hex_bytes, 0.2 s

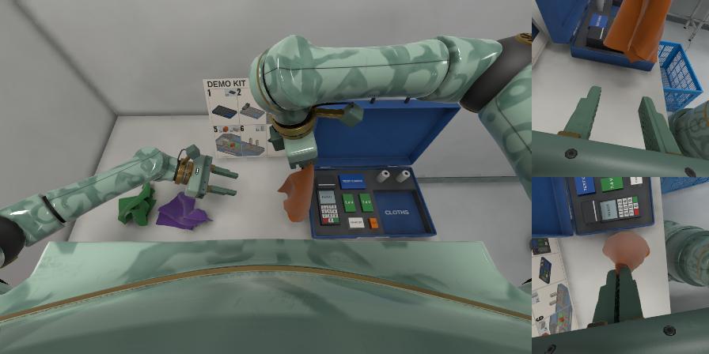R 78 377 232, 25 97 3, 10 1 -99, 2. L -96 547 256, 88 48 -3, -3 0 -100, 44. Base. Head 0 63. Camera 740, 0 89 45, 100 0 0

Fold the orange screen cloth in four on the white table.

800800800800800800FF38E37EA98B799935820A37800800800800800
